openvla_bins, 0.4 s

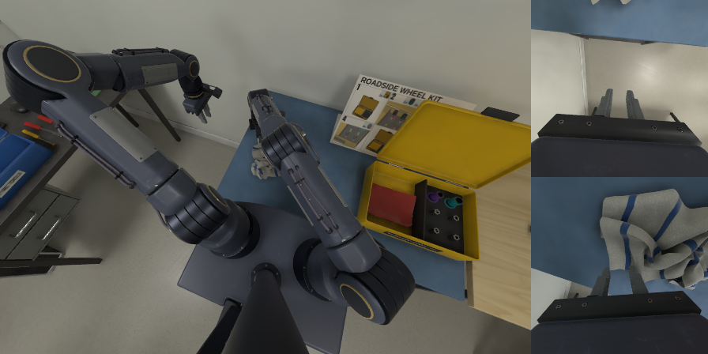R -23 -187 879, 0 39 92, 15 91 -39, 34. L -239 -240 757, 0 39 92, -35 86 -36, 24. Base. Head 21 67. Camera 786, 0 -39 -92

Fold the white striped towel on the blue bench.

125 126 142 127 130 133 79 128 128 128 128 128 128 56 128 128 128 128 128
